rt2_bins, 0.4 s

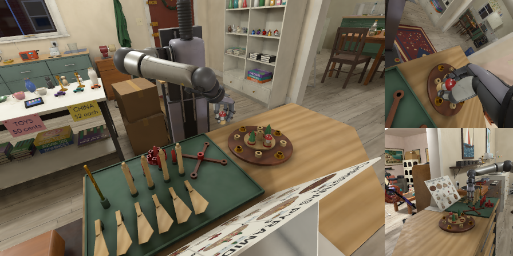R 465 21 139, 0 0 -100, -42 91 0, 18, tips 12 22 105, 18 53 106, 3 52 105, -11 46 103. Base. Camera 1015 -211 485, -82 17 -54, 25 97 -7

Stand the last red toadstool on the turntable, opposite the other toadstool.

0 126 201 96 128 129 147 243 128 128 128 128 128 128 128 128 128 128 128 128 128 128 128
